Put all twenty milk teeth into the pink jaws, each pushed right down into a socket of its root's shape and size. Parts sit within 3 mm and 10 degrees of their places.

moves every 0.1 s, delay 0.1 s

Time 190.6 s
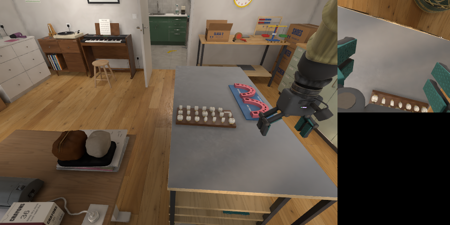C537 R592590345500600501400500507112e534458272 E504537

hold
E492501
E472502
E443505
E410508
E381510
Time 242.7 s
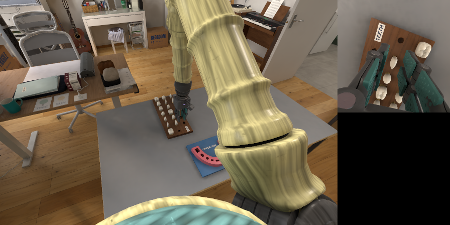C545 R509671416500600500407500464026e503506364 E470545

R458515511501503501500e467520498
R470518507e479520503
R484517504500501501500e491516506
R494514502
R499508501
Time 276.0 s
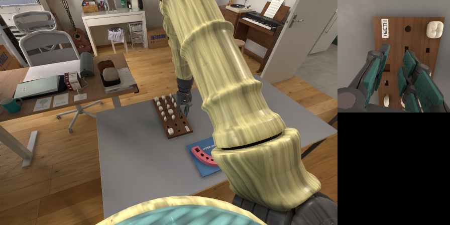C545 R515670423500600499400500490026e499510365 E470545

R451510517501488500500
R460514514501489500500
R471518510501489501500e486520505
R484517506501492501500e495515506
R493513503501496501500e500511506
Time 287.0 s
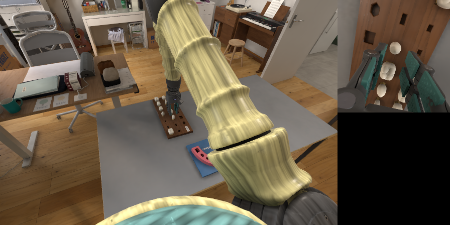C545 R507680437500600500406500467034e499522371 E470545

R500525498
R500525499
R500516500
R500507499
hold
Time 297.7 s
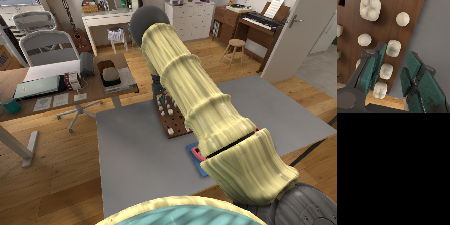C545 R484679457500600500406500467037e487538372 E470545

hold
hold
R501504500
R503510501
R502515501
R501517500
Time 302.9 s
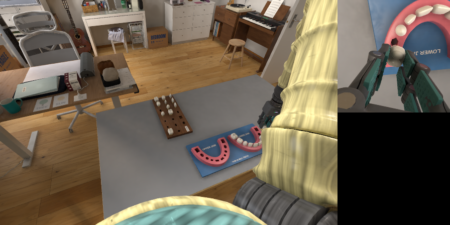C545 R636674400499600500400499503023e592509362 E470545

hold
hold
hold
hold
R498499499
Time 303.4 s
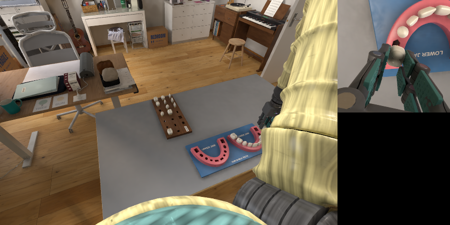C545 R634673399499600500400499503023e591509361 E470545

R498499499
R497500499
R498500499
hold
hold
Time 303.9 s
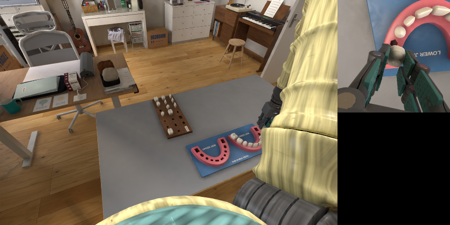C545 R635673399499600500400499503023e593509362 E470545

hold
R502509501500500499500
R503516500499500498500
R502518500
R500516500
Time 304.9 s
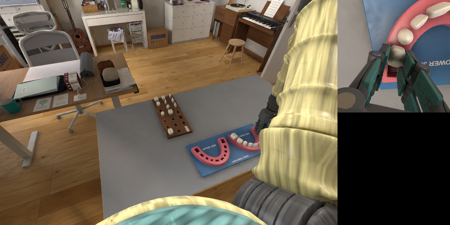C545 R636687400501600499400501503023e596520367 E470545

R500503499
hold
hold
R500502500500500500510
R500502500500500500509
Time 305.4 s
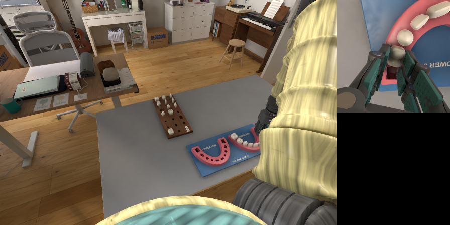C545 R636687400501600499400501503024e597521368 E470545

hold
hold
R500499499
R500493499
R499485500
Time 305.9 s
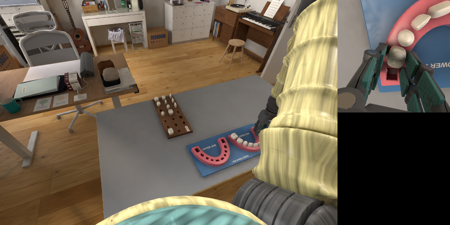C545 R636686400501600499400501503033e597521367 E470545

R499476500
R496471499500499500510
R481468500500498500500
R464470501500497500500e469475498
R451478501500496500500
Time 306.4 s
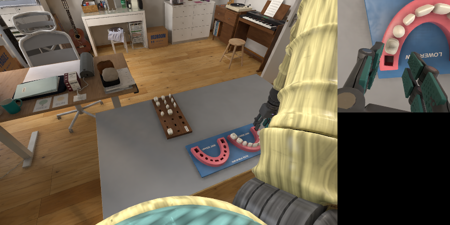C545 R625672399500600499400500500042e584507362 E470545

R444487501500496500500
R442494501500496500500
R443498502500496500500
R444500502500496500500
R445501503500496501500
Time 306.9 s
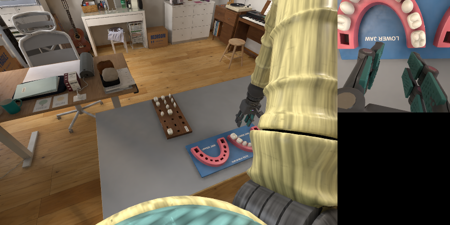C545 R596669401502600500400502492042e568501366 E470545

R448502504500496501500
R450504504499496501500
R448503504499496501500
R444499503500496501500e463498500
R442497501501496501500e462498499
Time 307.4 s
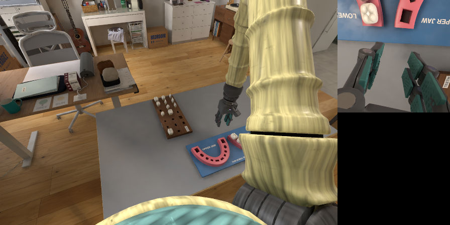C545 R567670403501600499401501485042e548500367 E470545

R443498501501496501500
R445499502500496501500
R447501503500496501500
R446500504500496501500
R445499502500496501500
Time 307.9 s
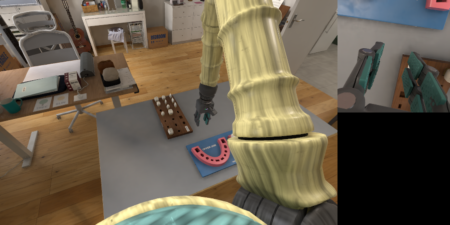C545 R538669405500600500403500477042e526500366 E470545

R444500501500496500500
R445503502500496500500
R446507503500496501500
R448510502500496501500
R457513502501497501500e470514498
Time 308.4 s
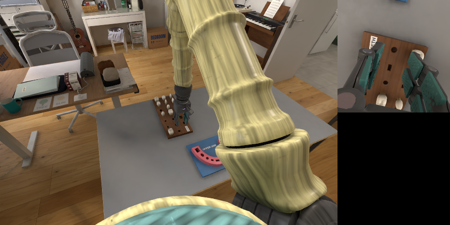C545 R512672406500600500404500471042e504504362 E470545

R469517501501497501500
R482517500500498501500
R493514500
R498507501500499501500
hold
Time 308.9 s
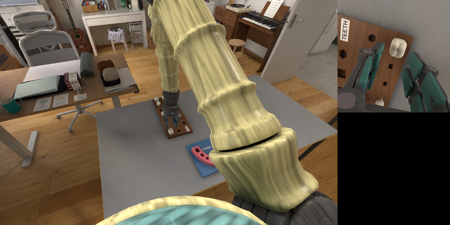C545 R503679407499600500405499468042e498510364 E470545

hold
hold
hold
R502500500
R503500500
hold
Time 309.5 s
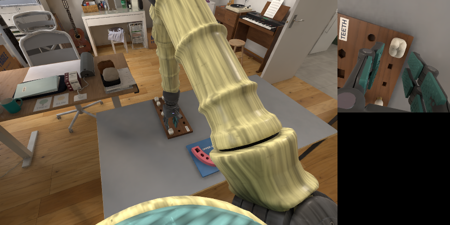C545 R503679407499600500406499467042e499510365 E470545

hold
hold
R497503498
R495507497
R496514498501500499500
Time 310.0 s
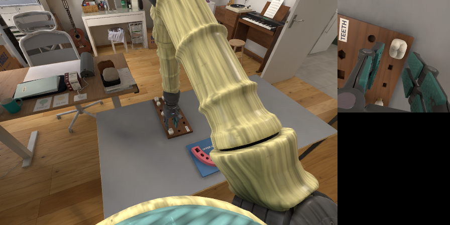C545 R502681407499600500406499467042e499512365 E470545

R499520499
R500520499500500500500
R500515500
R500507500
R500502499
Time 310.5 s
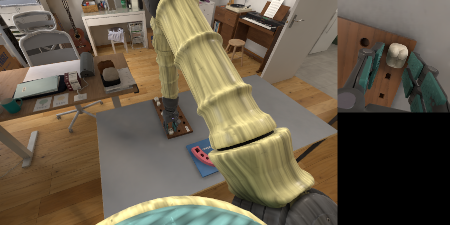C545 R502689406500600500406500467043e499518369 E470545

hold
R499500500500500500460
R500500500500500500460
R500500500500500500460
R500499500500500500471
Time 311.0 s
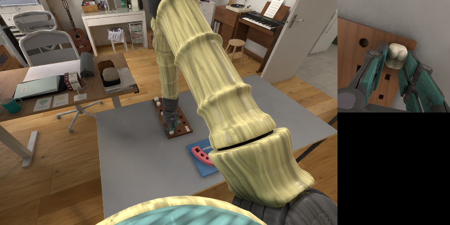C545 R502689407500600500406500467028e499519369 E470545

hold
hold
hold
R500493499
R500485499
R499474500
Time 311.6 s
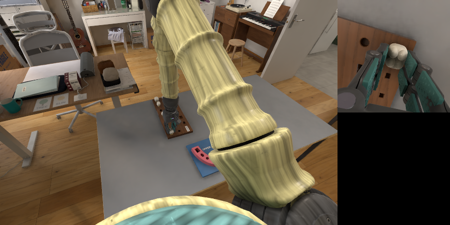C545 R502685406499600500406500467028e499516368 E470545

R501465500
R513460500
R527461501500501500500e514469484
R540471501500502500500e525476492
R550482502e534484501
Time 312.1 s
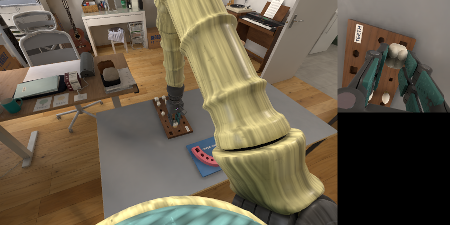C545 R512668407499600501405500469028e506500361 E470545

R554492501499501500500
R555496502499501500500
R555499501500502499500
R555499501
R555499501500501499500
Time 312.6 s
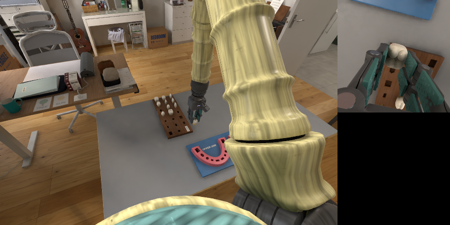C545 R542666407499600500404499471028e529497364 E470545

R556499501500502500500
R555499501
R555499501500501499500
R554499501500501499500e533503501
R554499501500502499500
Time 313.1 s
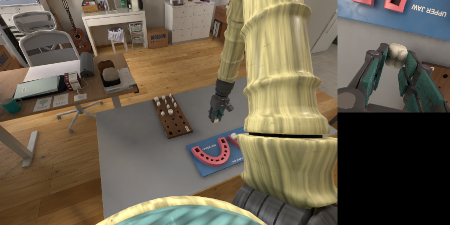C545 R572666408499600500404499473028e552498366 E470545

R555498501
R555499501500501500500
R555499501500501500500
R555499501500502499500
R554499501
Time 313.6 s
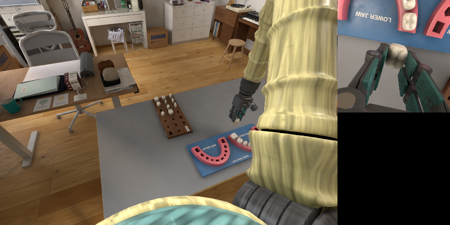C545 R605666409499600500403499476028e572501364 E470545

R554501500501501499500e532509497
R555503501501501500500
R553506501500502500500
R543509500
R531511500500501499500
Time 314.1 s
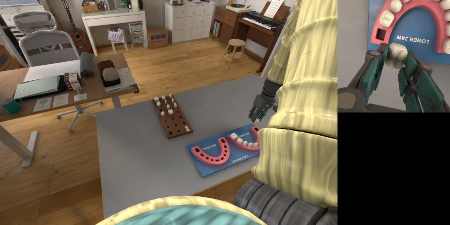C545 R629669409498600500402498478028e590508363 E470545

R517511500
R507508499
R500503498
R497499498
hold
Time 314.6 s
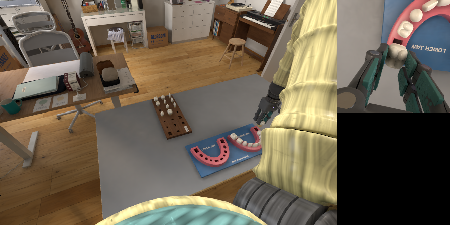C545 R632674408499600500402499479028e590511362 E470545

hold
hold
hold
R497498499
R496498498
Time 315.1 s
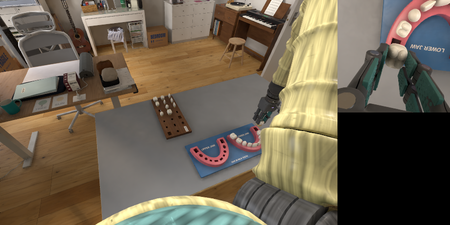C546 R631673407499600500402499479028e589509361 E470545

hold
hold
hold
R501502501
R502504501
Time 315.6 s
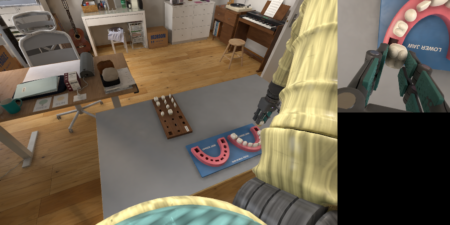C545 R633672408499600500402499479028e592510363 E470545

R504512501
R505520502499501499500
R503522502
R500518501
R498514498
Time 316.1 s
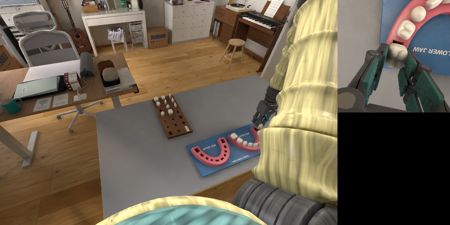C545 R634682409500600499402500480029e593518366 E470545

R497511497
R496515497
R497521497
R498521497
hold
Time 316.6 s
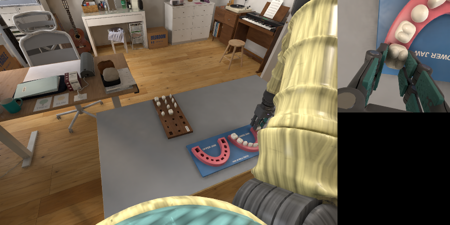C545 R636686409502600499402502479029e597523370 E470545

hold
R500502500
R499502500501500498510
R499502500501500498508
hold
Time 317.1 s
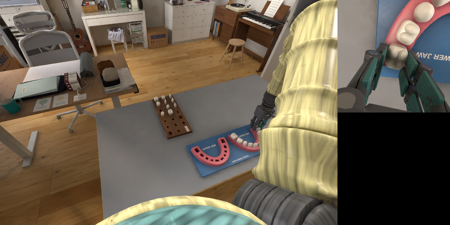C545 R634688409500600499402500479038e596523369 E470545

hold
R501499500500500500500
R501493500
R500486500
R499477499e491483496
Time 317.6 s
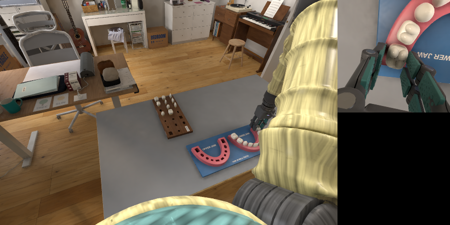C545 R634686409500600499402500480037e595522368 E470545

R495470500500500500490
R482467506500499500500
R466469512
R455477518500499499500
R448487520500499499500
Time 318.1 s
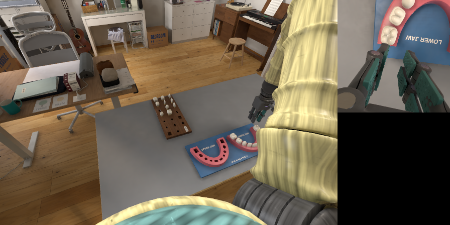C546 R617671414500600499402500478027e577509364 E470545

R446495521500498500500
R447498521
R450500521
R451502523500499501500e472514513
R453503524e471513512
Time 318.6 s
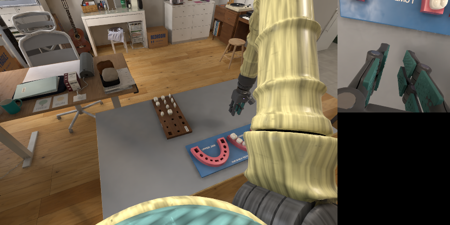C545 R595669426501600499403501476027e561510372 E470545

R455504525500499501500e470511510
R456505525500499501500e468508507
R453503524501498501500e466508505
R449498522e465507504
R447497520
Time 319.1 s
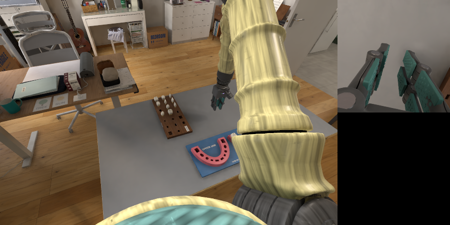C545 R570670439500600499403500474027e541514375 E470545

R448498521500499500500
R450499522500498500500
R452501523
R453502523501499501500
R450500523501499501500
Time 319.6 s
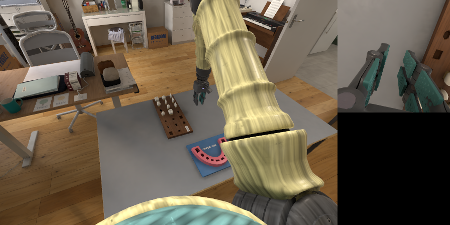C545 R544670452500600500404500472027e524521377 E470545

R449498521e468515500
R449499521500498500500e468517500
R450501522e471518500
R451502523501499501500e473520500
R451503523501499501500
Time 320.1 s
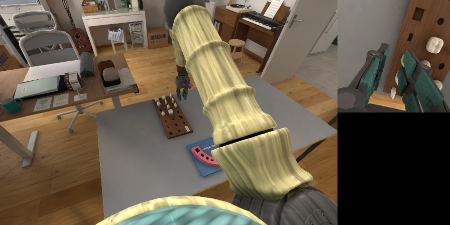C545 R517670464500600500405500470027e507530378 E470545

R451506522
R453509521501499501500
R462515516501499501500
R472518512
R485517507501499500500
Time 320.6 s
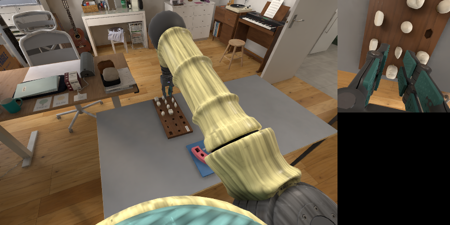C545 R495676474500600500405500468027e497546379 E470545

R494514503
R499507500
hold
R500499500
hold
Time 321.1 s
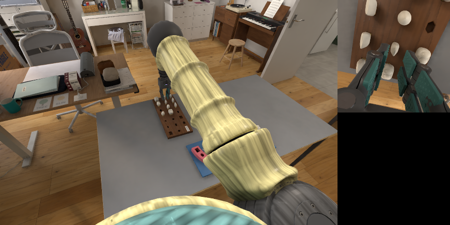C545 R493680475500600501405500467027e497549380 E470545

R500501500
R502511499
R503520499
R502521500
R500516500
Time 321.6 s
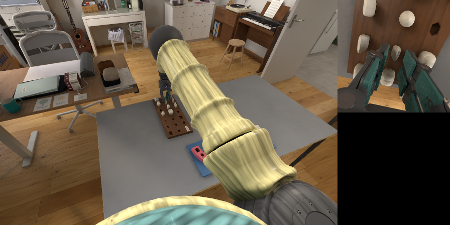C545 R494688475500600500405500467027e498555381 E470545

R499507500
hold
R500499499
R500500499499500500474
hold
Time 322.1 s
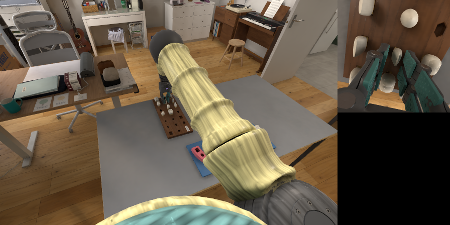C545 R494689475499600500405499467017e498556382 E470545

hold
hold
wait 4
R501500500
R502501501
hold
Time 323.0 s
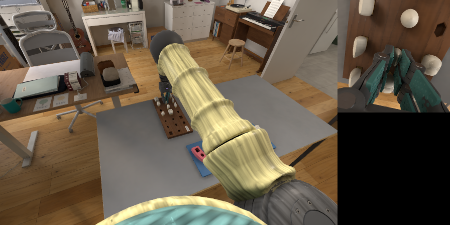C545 R494689476499600500405499467012e499557382 E470545

hold
R502494501
R502486501e496489496
R501474500
R500465497501499500500
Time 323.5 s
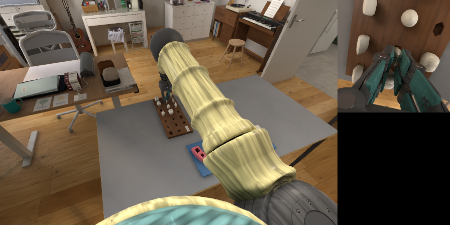C545 R495684475499600500405499467012e498553381 E470545

R505458488500495500500
R512459476500491500500
R519469464500490500500
R523481455499490499500e509452484
R525491450499489499500e511459486
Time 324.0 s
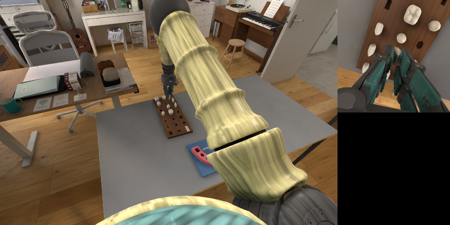C545 R503666459499600501412500452012e501526374 E470545

R525496450499489500500e515463488
R525498449499489500500e519467490
R525499449499489500500
R525499449499489499500
R526499450499489499500
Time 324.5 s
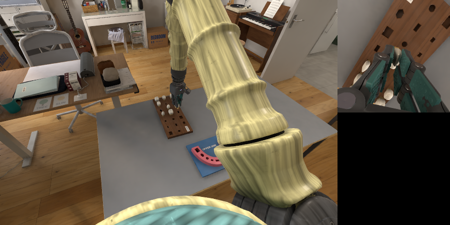C545 R515666434499600501423500437012e512508368 E470545

R525499450499489500500
R525500449499490500500
R526500449499490500500
R525499450499489500500
R525499450500489500500
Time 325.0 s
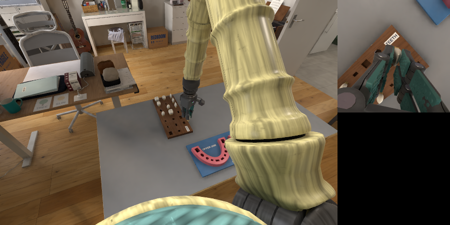C545 R530666404499600500439499421012e528497364 E470545

R525499450500489499500
R526500450499489499500
R525500450499490500500
R525500450499490500500
R526501450500489500500
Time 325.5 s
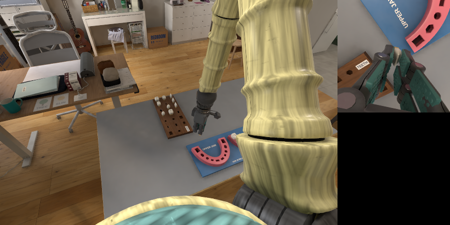C545 R542666380499600500453500412012e544490360 E470545

R525504450500489499500
R524506451499490499500
R519509460499490499500
R514512471500491500500
R509512483500494500500e509513510
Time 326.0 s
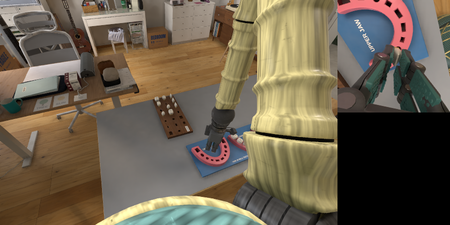C545 R554671356499600500472500404012e554493362 E470545

R504510492499497500500e506511508
R501506497e501507505
R499502499e500503502
hold
hold
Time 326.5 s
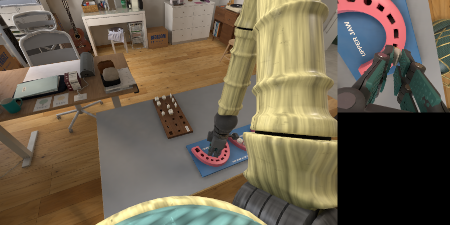C545 R555673355499600500474499404012e556496364 E470545

R497507500501500499500
R495515501502500498500
R496518501502500498500
R498517501
R500516499
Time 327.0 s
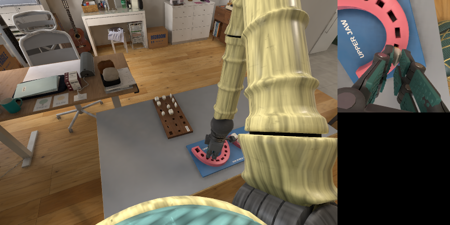C545 R553681355501600501474502404012e550504370 E470545

R501515499
R500515500
R499514500
R500509499
hold
